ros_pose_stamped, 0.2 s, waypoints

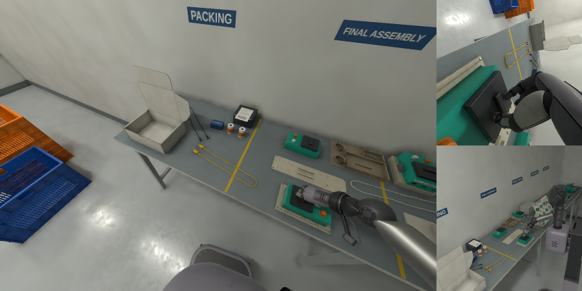R 413 -226 77, 42 -6 -90, 17 98 2, 16, tips 12 19 104, 12 59 105, 6 36 61, -8 34 54. Base. Camera 123 21 621, 61 19 -77, 30 -95 0
pose: {position: {x: 0.4129, y: -0.2258, z: 0.0768}, orientation: {x: 0.087, y: 0.972, z: -0.009, w: 0.218}}
gripper: {position: 0.0156}
thumb: {thumb_x: 0.0116, thumb_y: 0.0194, thumb_z: 0.1042}
index: {index_x: 0.0124, index_y: 0.0589, index_z: 0.1051}
middle: {middle_x: 0.0057, middle_y: 0.0363, middle_z: 0.0605}
ring: {ring_x: -0.0082, ring_y: 0.0340, ring_z: 0.0545}
base: {forward: 0.0000, left: 0.0000, turn_left: 0.000}

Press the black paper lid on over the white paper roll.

pose: {position: {x: 0.4129, y: -0.2258, z: 0.0968}, orientation: {x: 0.087, y: 0.972, z: -0.007, w: 0.217}}
gripper: {position: 0.0175}
thumb: {thumb_x: 0.0127, thumb_y: 0.0179, thumb_z: 0.1044}
index: {index_x: 0.0123, index_y: 0.0578, index_z: 0.1051}
middle: {middle_x: 0.0047, middle_y: 0.0363, middle_z: 0.0618}
ring: {ring_x: -0.0082, ring_y: 0.0340, ring_z: 0.0547}
base: {forward: 0.0000, left: 0.0002, turn_left: 0.000}
